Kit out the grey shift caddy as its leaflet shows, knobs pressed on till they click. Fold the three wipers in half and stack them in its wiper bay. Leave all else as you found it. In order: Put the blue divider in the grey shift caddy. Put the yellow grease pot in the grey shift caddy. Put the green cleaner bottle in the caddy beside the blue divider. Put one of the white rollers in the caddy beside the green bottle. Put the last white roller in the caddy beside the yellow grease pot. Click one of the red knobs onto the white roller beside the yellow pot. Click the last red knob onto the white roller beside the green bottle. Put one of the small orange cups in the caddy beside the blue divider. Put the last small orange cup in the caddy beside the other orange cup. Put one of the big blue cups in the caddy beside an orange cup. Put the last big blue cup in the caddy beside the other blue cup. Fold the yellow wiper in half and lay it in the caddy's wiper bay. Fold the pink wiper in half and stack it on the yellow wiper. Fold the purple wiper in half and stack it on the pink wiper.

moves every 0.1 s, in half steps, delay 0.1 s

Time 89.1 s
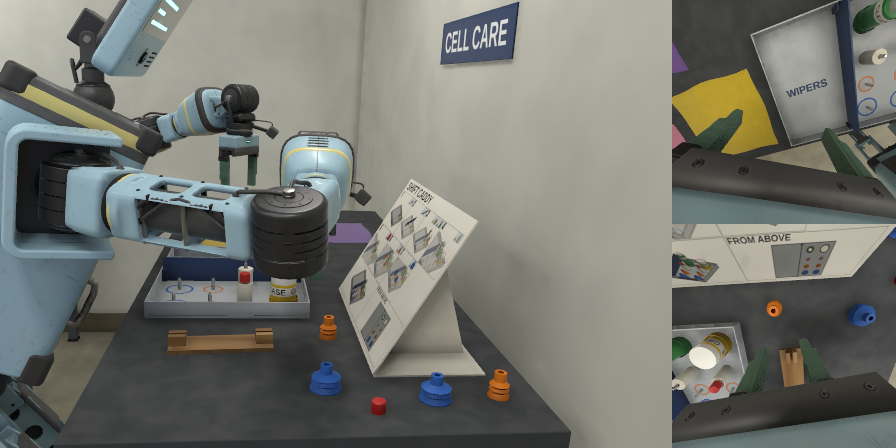C513 R497585510499600500529500404043e490547437 L444567628501600500461501408110e379542658

B501495502
hold
hold
hold
hold
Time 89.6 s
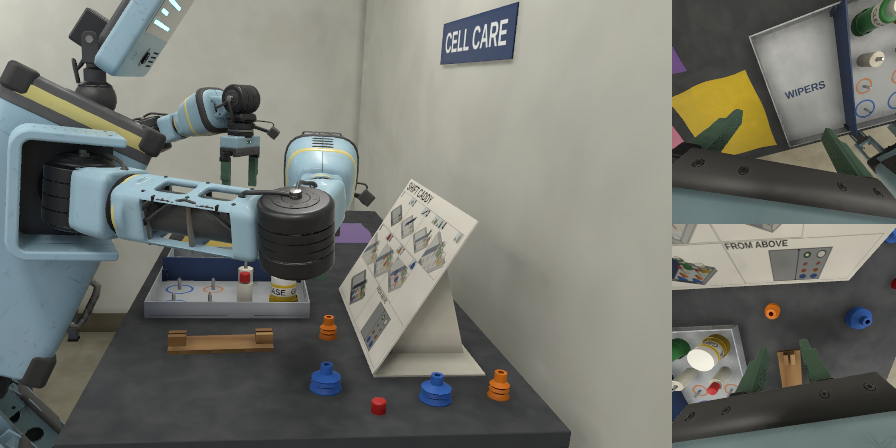C513 R498585510499600499529500404043e492547435 L445567627501600500461501408110e380542656

hold
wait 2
R502500495
R505502487
R511504475
R517506464500502500500
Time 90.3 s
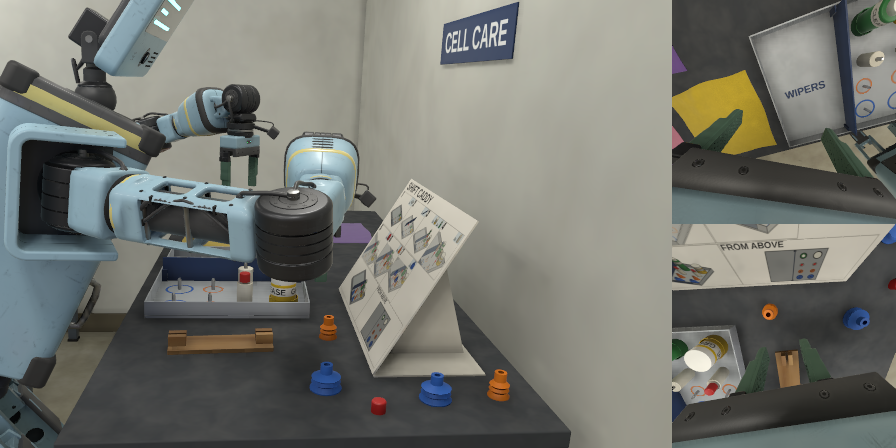C513 R498585508499600499530500404043e491547434 L445567627501600500461501408110e380542656

R523508453
R527510442500504500500
R533512431
R535514426500504500500
R534514424
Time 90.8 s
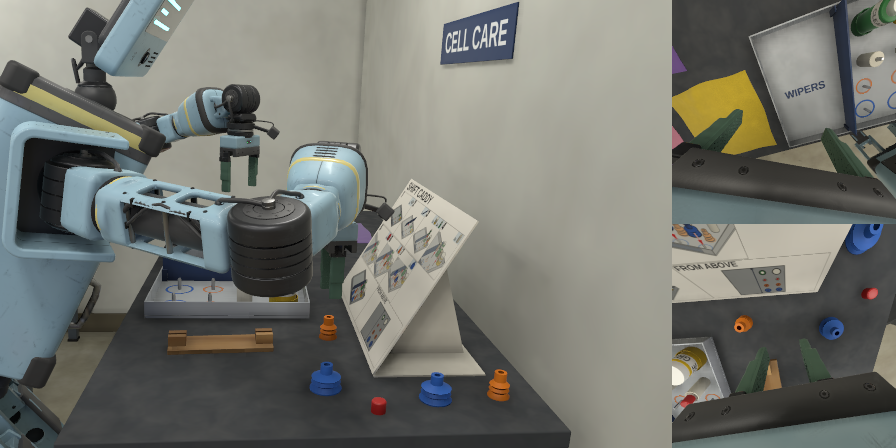C513 R506588492500600500527500404043e485547422 L445567627501600500461501408110e379542656

R536512423500504500500
R537512425
R535514426499504498503
R537512425
R536512423500504500500
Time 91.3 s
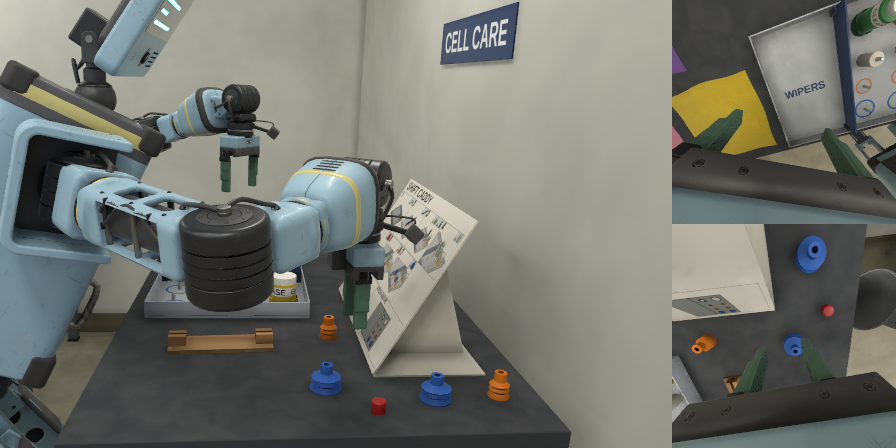C513 R515592471500600499524499403046e475547408 L445567627501600500461501408110e379542656

R535514426
R534520428500502500500
R528536444
R517550464499502498500
R508550483
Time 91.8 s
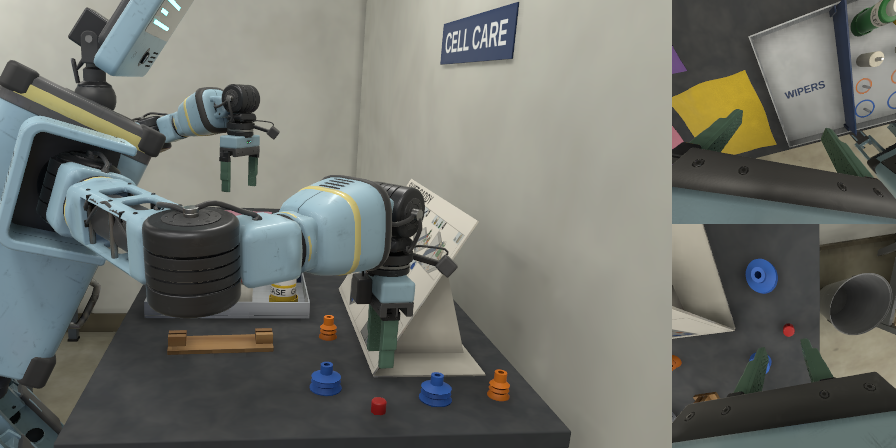C513 R523599452500600500522500402046e468547401 L445567627501600500461501408110e380542656

R502544495500502500500
R500530500
R501516502
R501508502
hold
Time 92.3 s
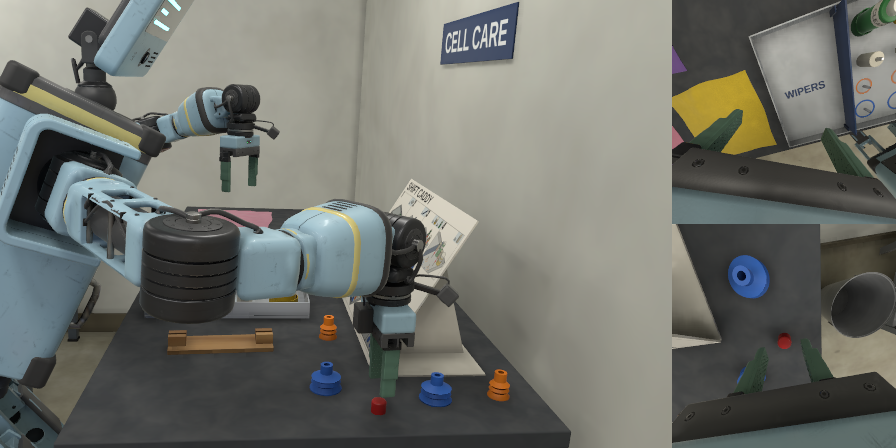C513 R524607451500600499521499402046e467548400 L445567627501600500461501408110e380542656

hold
hold
R498504501
R500508500500500500497
R499516498
R499522498500500500496
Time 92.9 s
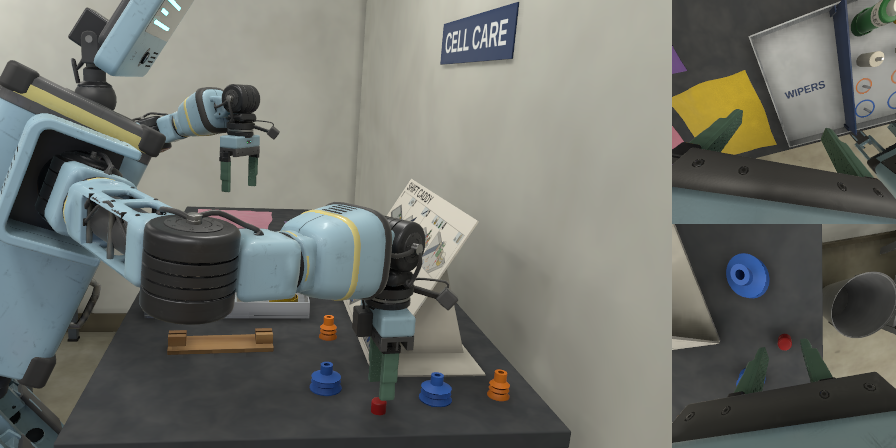C513 R524609451500600499521499402043e467549400 L445567627501600500461501408110e380542656

R500524500e499496498
R500524500500500500497
R500520500
R498520501
R500516500
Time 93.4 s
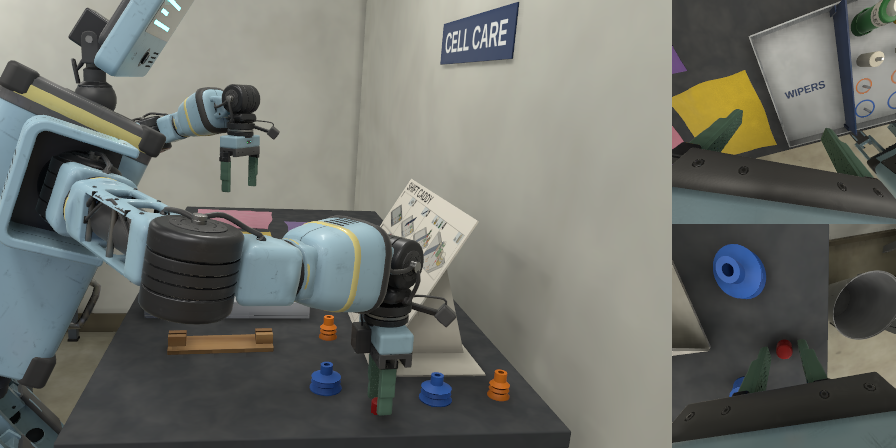C513 R524615451500600499521499402039e467549400 L445567627501600500461501408110e380542656

R500510500
R500504500
hold
hold
R500500500500500500462
hold
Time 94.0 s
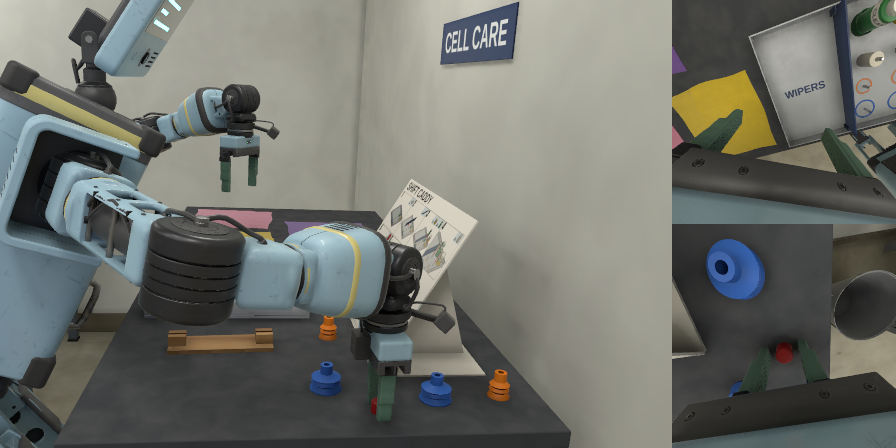C513 R524617451500600499521499402039e467549401 L445567627501600500461501408110e380542656

hold
hold
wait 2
R500492500
R498484501
R496472500
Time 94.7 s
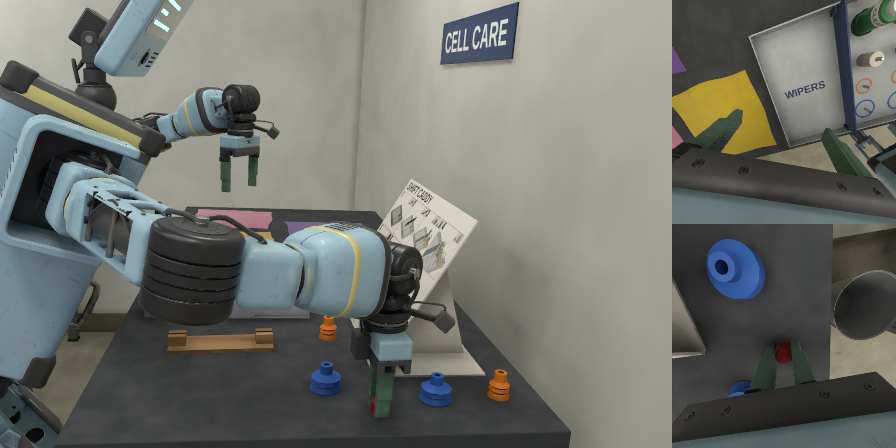C513 R524616451500600499521499402021e467549401 L445567627501600500461501408110e380542656

R493458499
R487442501
R482432508
R466438526
R451450543
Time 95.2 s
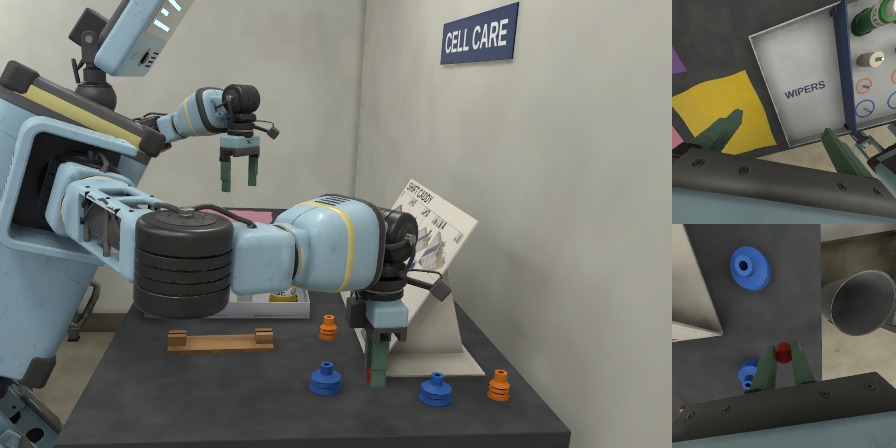C513 R521603452500600499521499402021e465547399 L445567627501600500461501408110e380542656

R444466555
R442476563
R441482565
R441482565
R444482566500500500500e530498528
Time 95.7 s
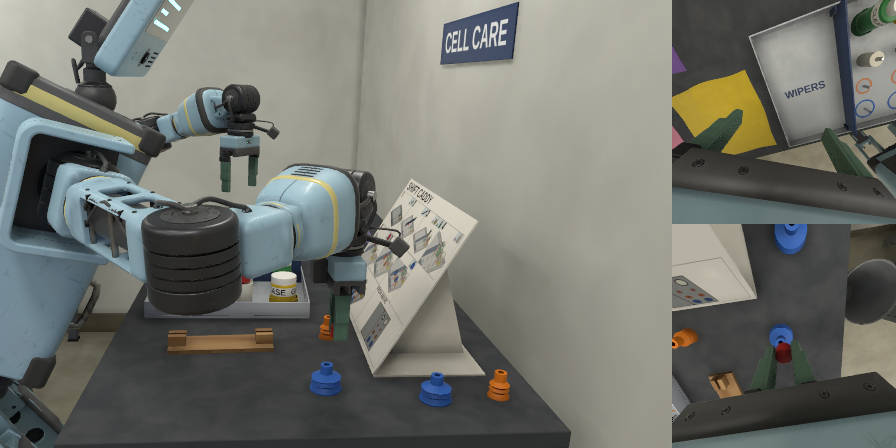C513 R505593469500600500521499402021e470546403 L445567627501600500461501408110e380542656

R447484567
R450488570500498500500
R452492574
R455494577
R460496579500498500500e549502572
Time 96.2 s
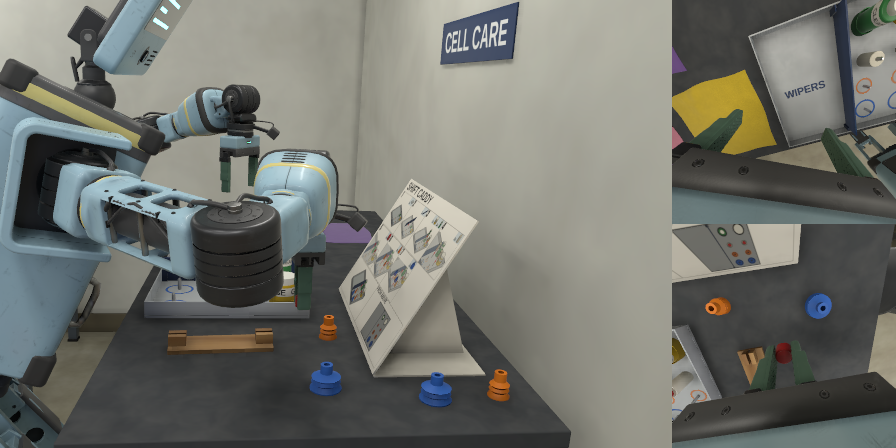C513 R492590487501600499521499402021e479547413 L445567627501600500461501408110e379541656

R463498580500496500500
R466500581
R466502583501498502500
R466502583
R466500583500498500500
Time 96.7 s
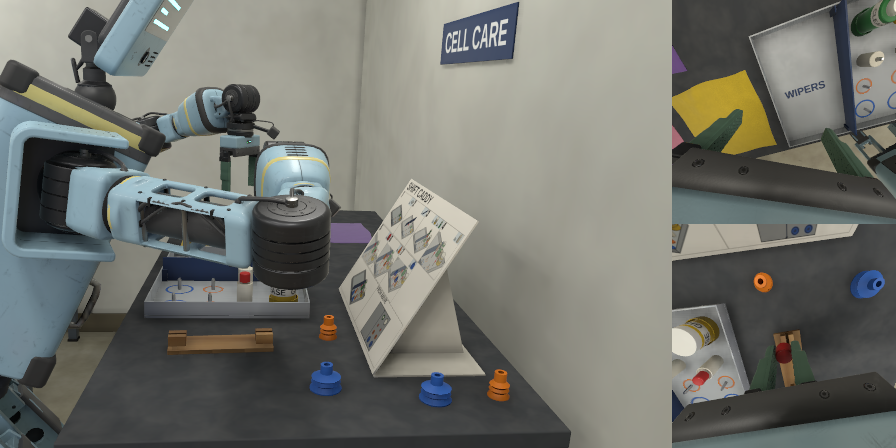C513 R482590509500600499523499403021e491549435 L445567627501600500461501408110e380541656

R468500582500496500500e520496594
R469502584
R467502584502498499500
R465502583502498499500e504476588
R466500583e499468586
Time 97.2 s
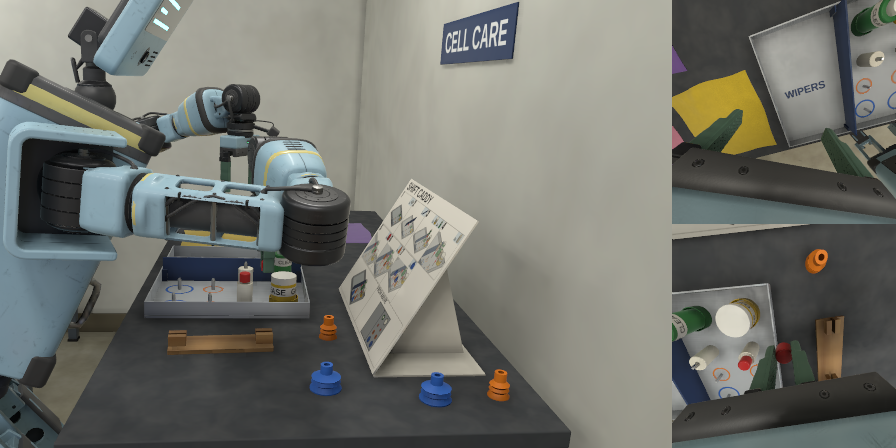C513 R473590533500600499525499403021e496549462 L445567627501600500461501408110e379541656

R468500582500498500500e492484586
R466502583501496502500
R467502584
R466502583502498499500
R469502577502498499500
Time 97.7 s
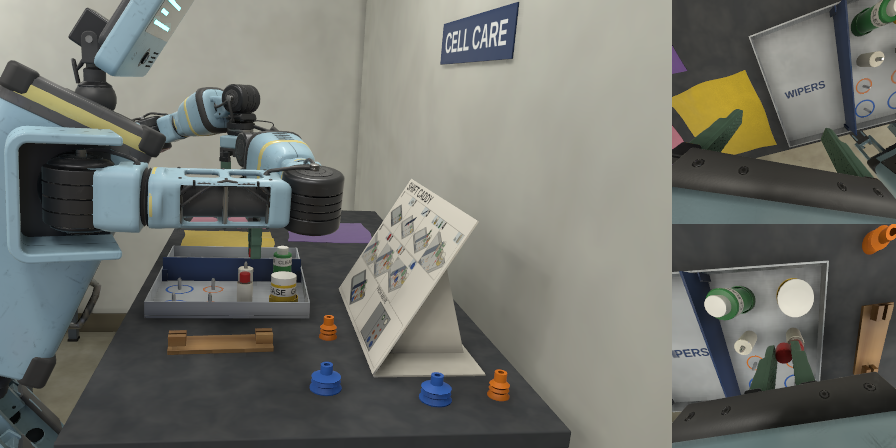C513 R464591556499600499528499404021e494545486 L445567627501600500461501408110e380542656

R472506569502498499500
R481522546500498500500
R492534521
R499530507
R501518502
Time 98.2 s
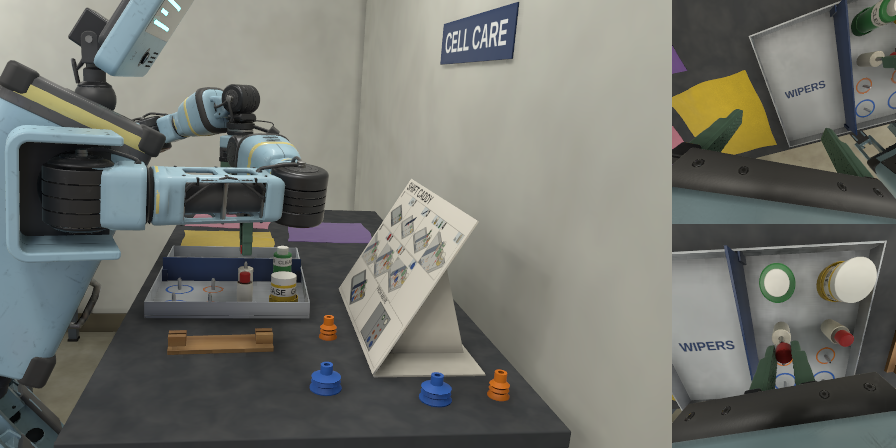C513 R458595571500600498529499404021e488547501 L444567627501600500461501408110e380542656

R500508500
R500504500
hold
hold
hold
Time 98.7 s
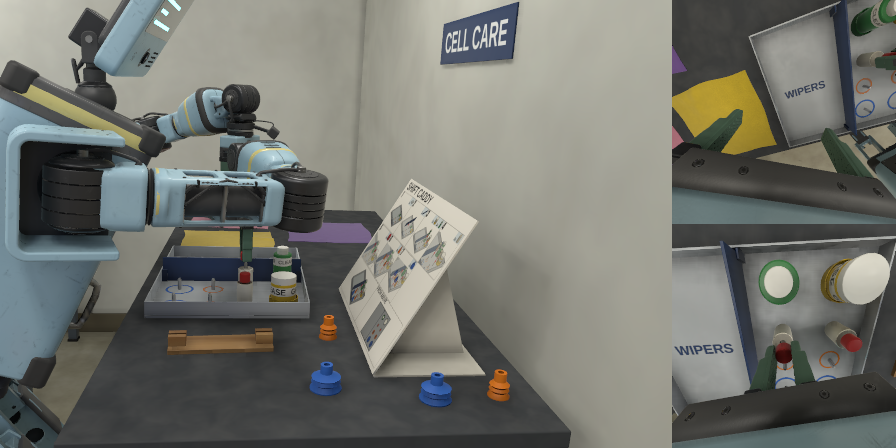C513 R458598571500600499529499404021e488549501 L445567627501600500461501408110e380542656

R500502500
R500504500e501496497
R500508500503500501500e501498497
R500508500
R500510500
R500508500
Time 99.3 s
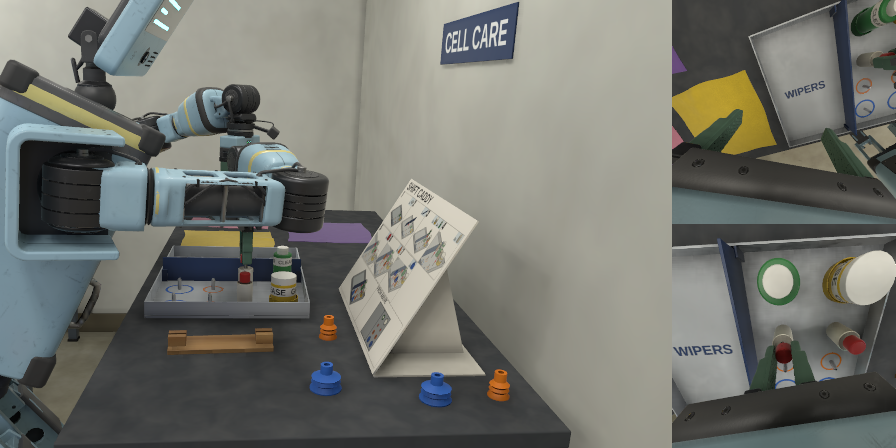C513 R458599571500600500529500404021e488549501 L445567627501600500461501408110e379542656

R500506500
R500506500
hold
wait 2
R500502500
R500504500
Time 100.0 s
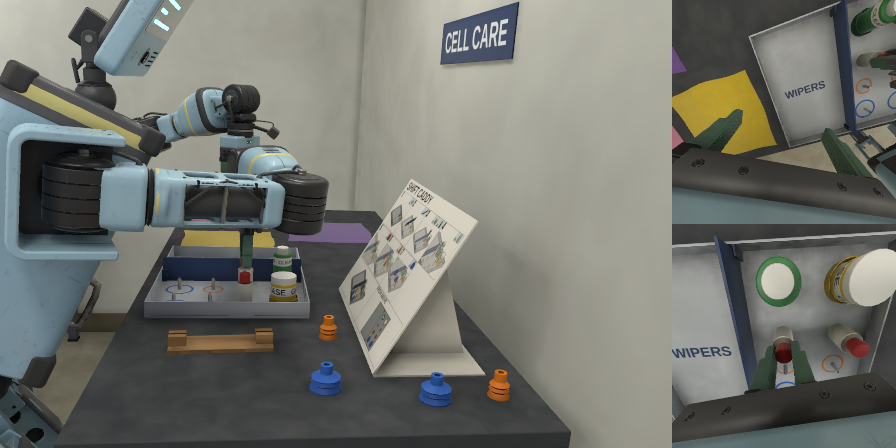C513 R458601571500600500529500404021e488550501 L445567627501600500461501408110e379542656

R500506500
R500508500
R498508501
R500510500
R500514500
R500518500
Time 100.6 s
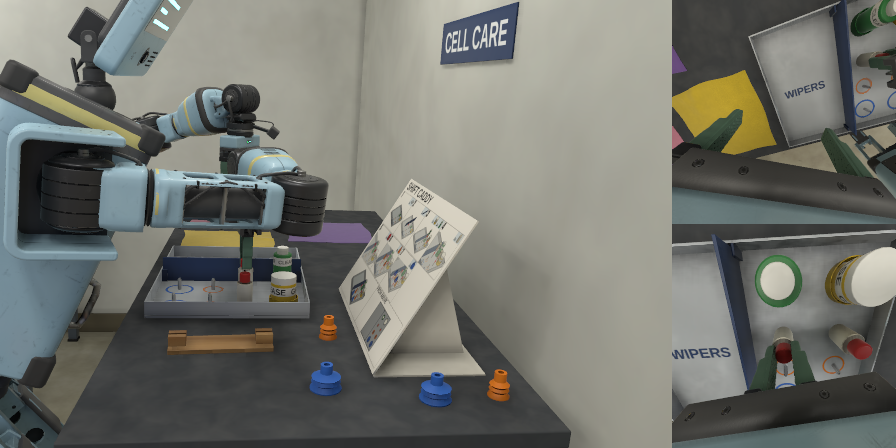C513 R458602571500600500529500404021e488551501 L444567626501600500461501408110e379542656

R500520500
R498522501
R498526501
R498530501
hold
R498532501
hold
R498534501
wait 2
R498532501
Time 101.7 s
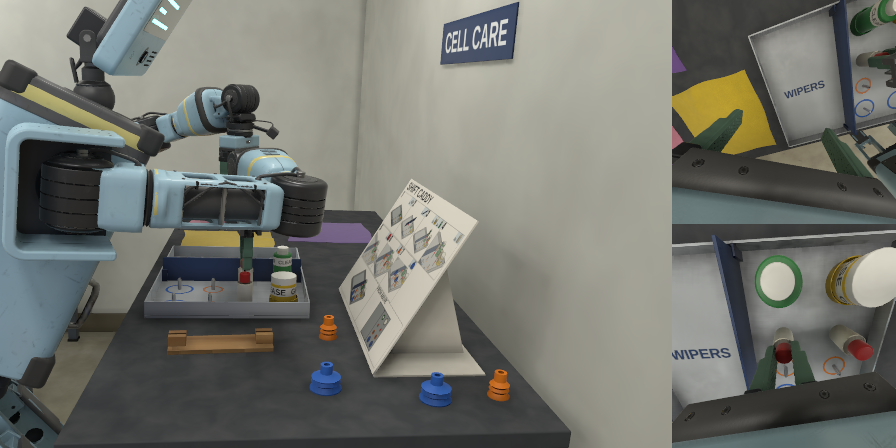C513 R458602571500600500529500404021e488551501 L444567626501600500461501408110e379542656

R498528501
R498524501
R498520501
R498514501
R498508501
R497504499
R497498499
R497496499498500501500
hold
R498494501
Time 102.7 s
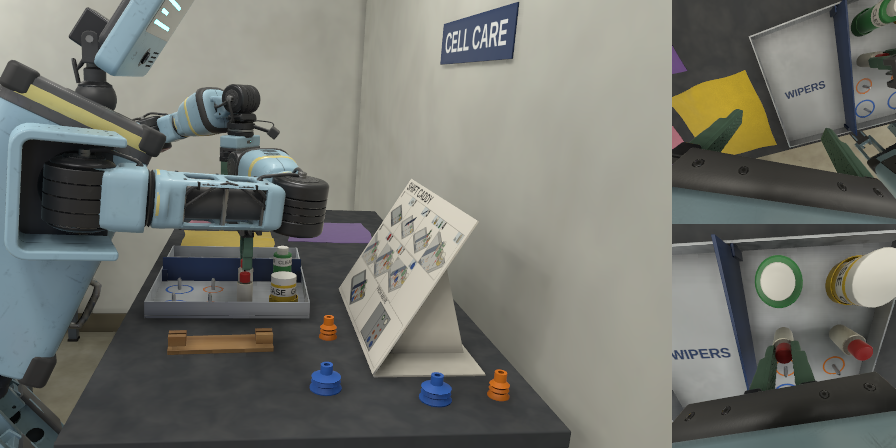C513 R458602571500600500529500404021e488551501 L445567627501600500461501408110e379542656

hold
hold
R497498499500500500510
R497500499500500500519
hold
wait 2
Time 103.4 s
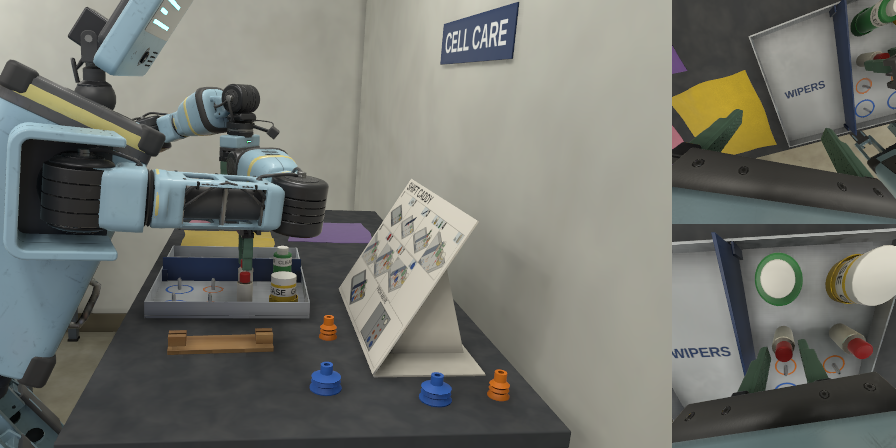C513 R458602571500600500529500404040e488551501 L444567627501600500461501408110e379541656

hold
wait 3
R500494500
R500486500
R500474500
R502462499500500500503
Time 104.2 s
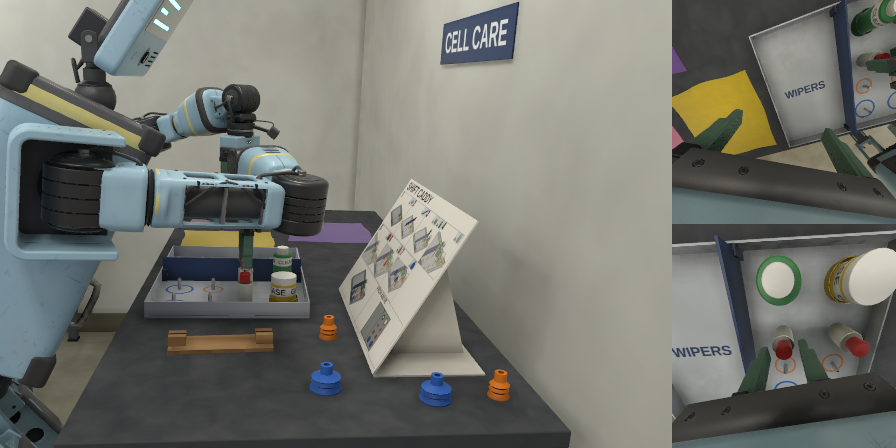C513 R458600571500600500529500404040e488550501 L445567627501600500461501408110e379542656

R506450493
R512446484e508464488
R532462464
R548482446500502500500
R555496436500504500500
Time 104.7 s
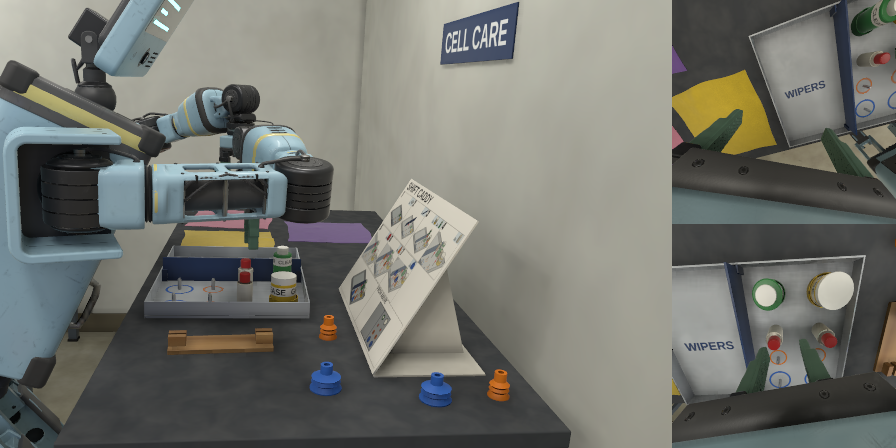C513 R463588566500600500529500404043e490543497 L444567627501600500461501408110e380542656

R555502436498504501500
R555504436498504501500
R555504436
R557504436500502500500e511498425
R557504436500502500500
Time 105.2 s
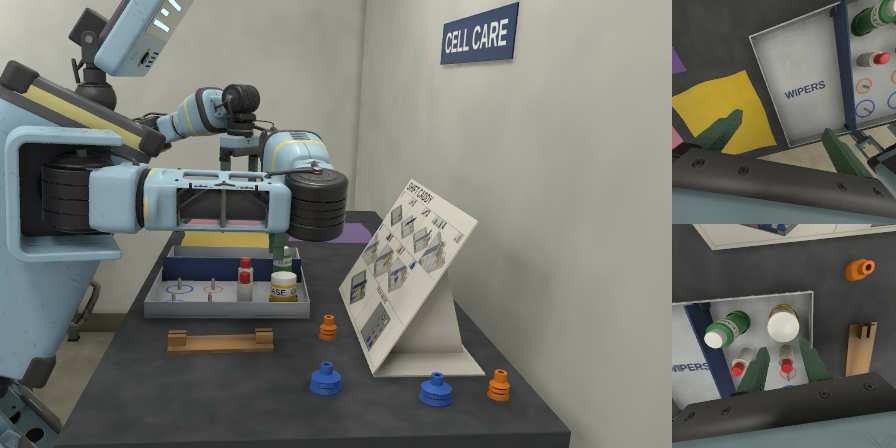C513 R478589548499600500526500403043e496545476 L445567627501600500461501408110e380542656

R555502436500504500500
R555502436500504500503
R555502436
R555504436500502500500
R556504438500504500500
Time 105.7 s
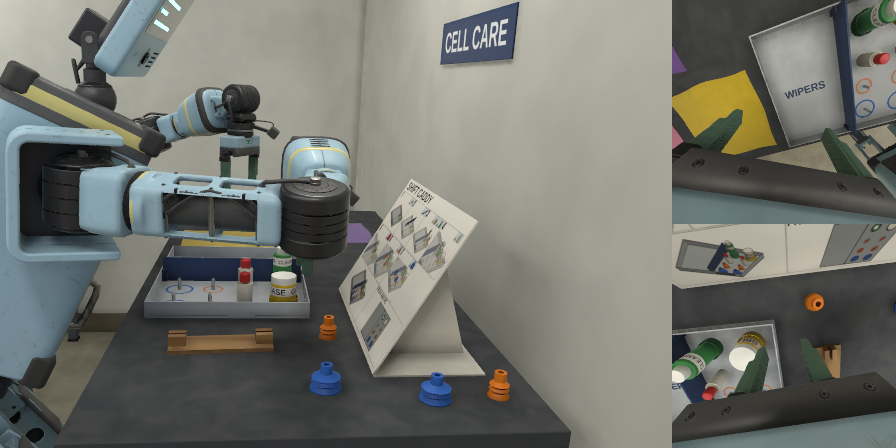C513 R493589530499600501523501403046e496546455 L445567627501600500461501408110e380542656

R554508439e489498439
R544522450500502500500
R531538467
R515546485
R505542496
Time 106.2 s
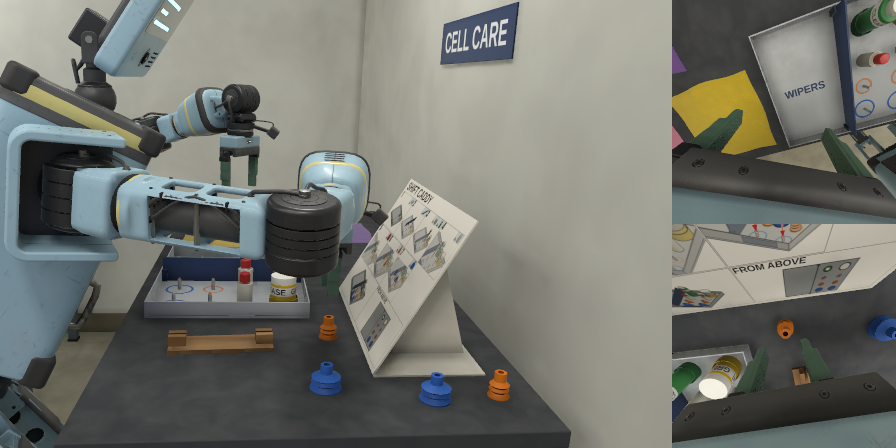C513 R505596516499600501521501402046e493548441 L445567627501600500461501408110e380542656

R500530500
R500518500
R500508500
hold
hold
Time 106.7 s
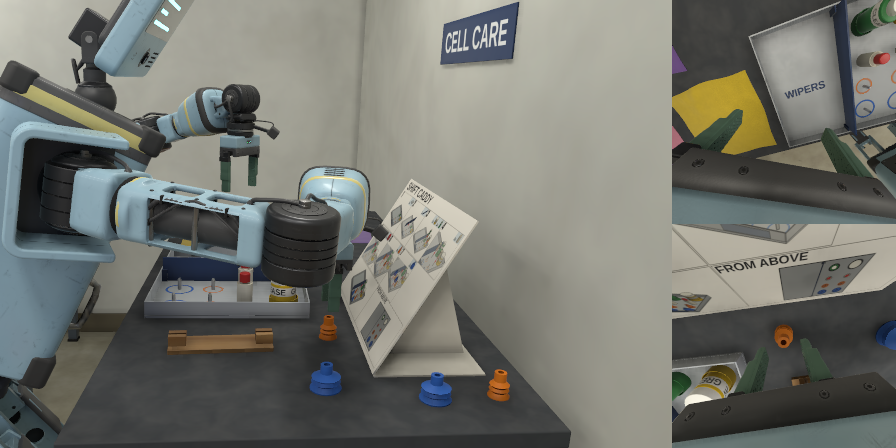C513 R505602516499600501521501402046e493551440 L445567627501600500461501408110e380542656

hold
R500504500
R500508500500502500497
R500514500
R500518500500500500497
R501522502
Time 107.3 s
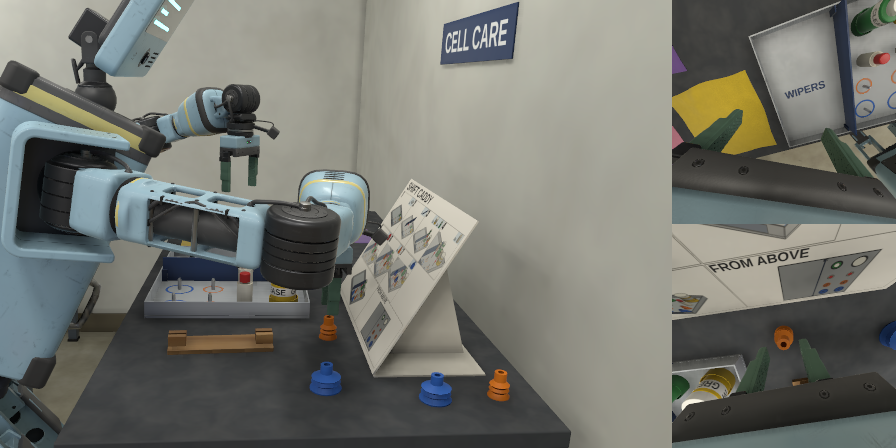C513 R505604516499600501521501402039e493552440 L445567627501600500461501408110e380542656

R501522502
R500522500
R500518500500500500497
R500512500
R500508500
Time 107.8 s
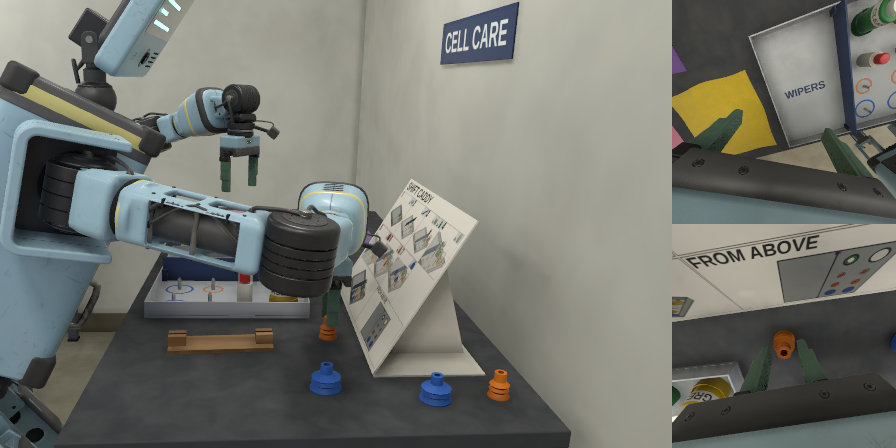C513 R505610516499600501521501402036e493554440 L445567627501600500461501408110e380542656

hold
R500502500
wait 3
R500500500500500500495
hold
R500500500500500500495
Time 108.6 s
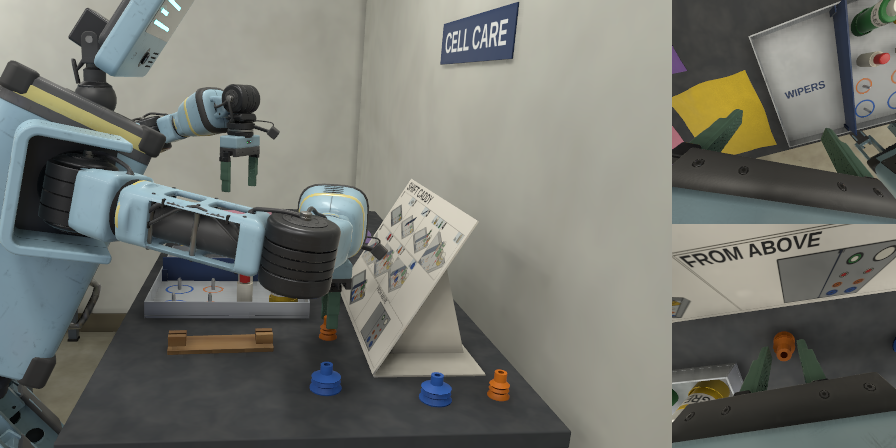C513 R505610516499600500521501402034e492555440 L445567627501600500461501408110e380542656

R500500500500500500495
R500500500500500500495
R500500500500500500495
R500500500500500500495
R500500500500500500495
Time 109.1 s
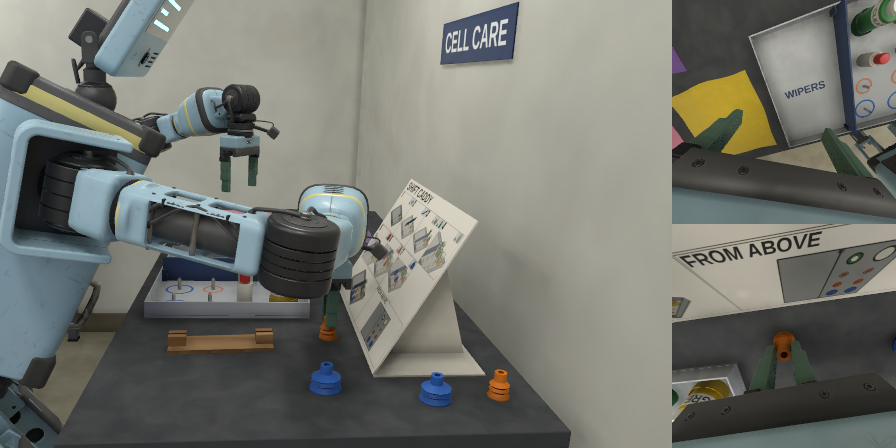C513 R505610516499600500521501402021e492555440 L445567627501600500461501408110e380542656

R500500500500500500495
hold
R500500500500500500495
hold
hold
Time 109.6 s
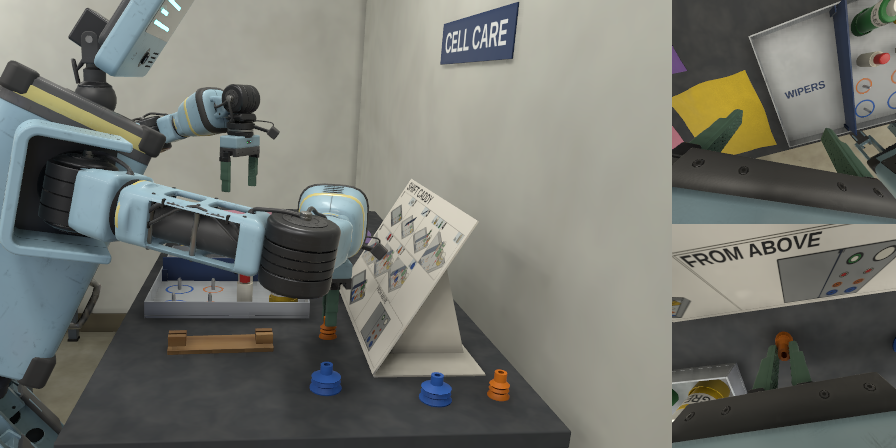C513 R505610516499600500521501402015e492555440 L445567627501600500461501408110e380542656

R500500500500500500495
hold
hold
R500500500500500500509
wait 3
R500500500500500500509
hold
hold
R500500500500500500510
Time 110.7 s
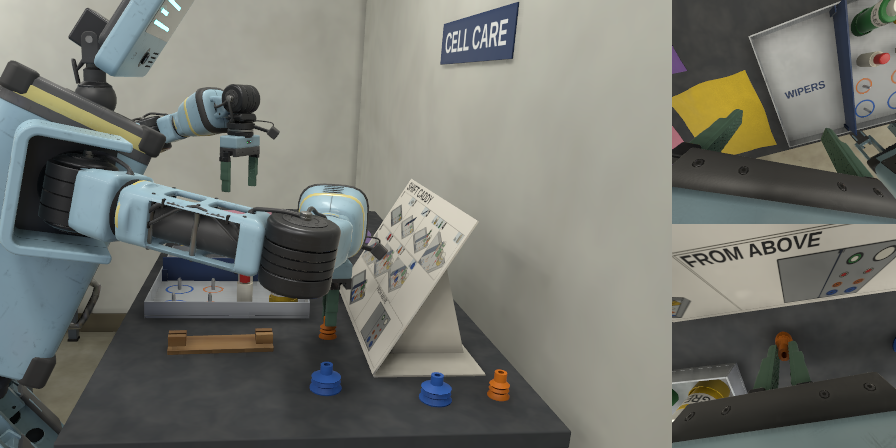C513 R505610516499600500521501402014e492555440 L445567627501600500461501408110e380542656

R500500500500500500503
hold
hold
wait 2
R500496500
R500490500
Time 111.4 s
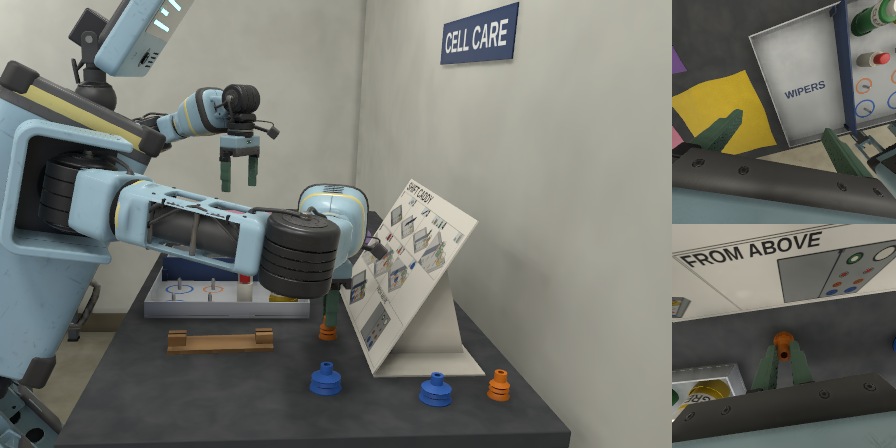C513 R505610516499600501521501402018e492555440 L445567627501600500461501408110e380542656

R500482500e502484499
R500474500
R500470500
R500472500
R500478500
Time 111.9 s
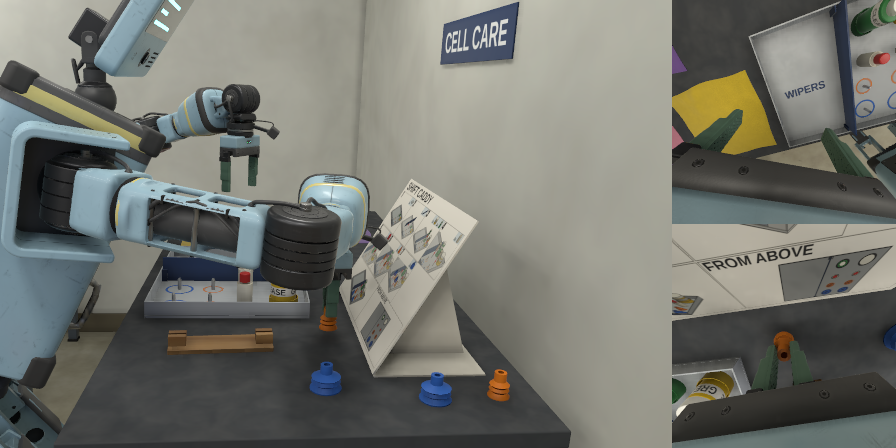C513 R505605516499600501521501402018e493552440 L445567627501600500461501408110e380542656

R500488500
R500494500
hold
hold
hold
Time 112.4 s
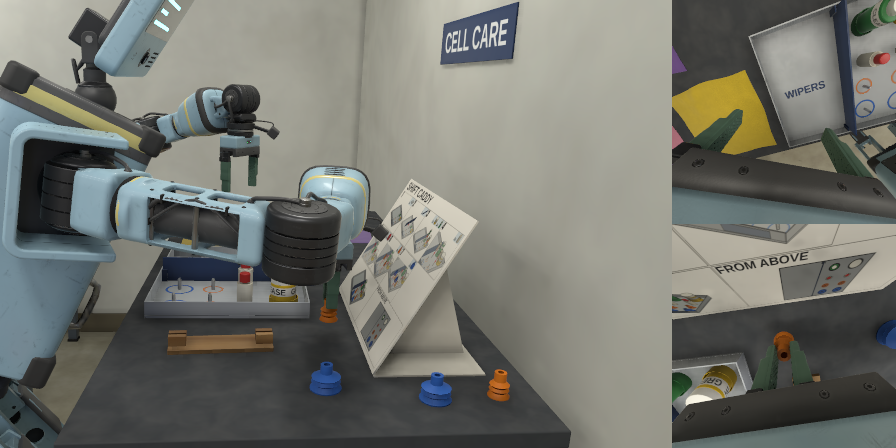C513 R505602516499600501521501402018e493551440 L445567627501600500461501408110e380542656

R497496499
R493492499
R488484499
R481476497
R473468494
R463466495
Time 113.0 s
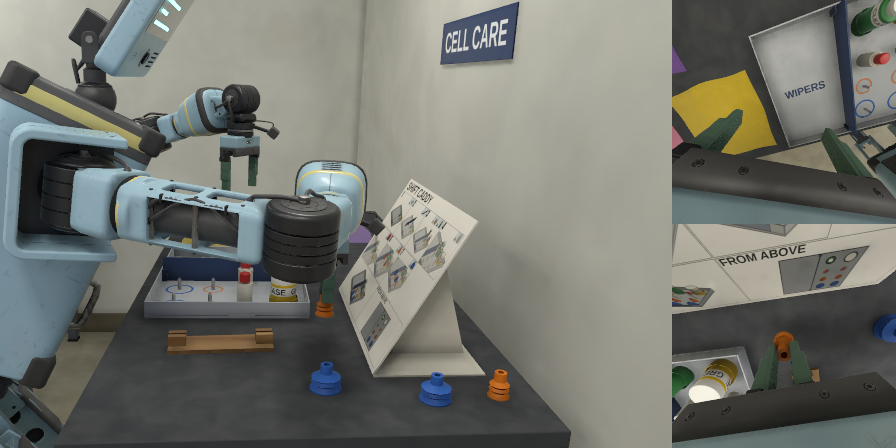C513 R502598516499600501521501402018e493549440 L445567627501600500461501408110e380542656

R448468497
R436472498
R425478498
R419486499e502488510
R417488500
